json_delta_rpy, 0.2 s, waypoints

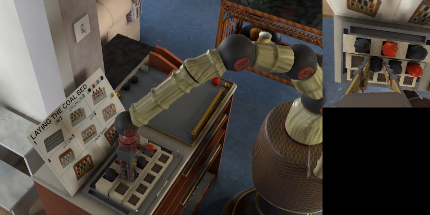R 638 330 75, 0 -1 -100, -8 -100 1, 39. Base. Camera 297 1135 1369, 18 -65 -73, -96 -28 1

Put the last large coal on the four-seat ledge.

{"arm": {"position": {"x": 0.4, "y": -0.2, "z": 0.0}, "rotation": {"roll": -0.1, "pitch": 0.1, "yaw": 0.5}, "grip": 0.37}, "base": {"forward": 0.1, "left": 0.0, "turn_left": 0.0}}
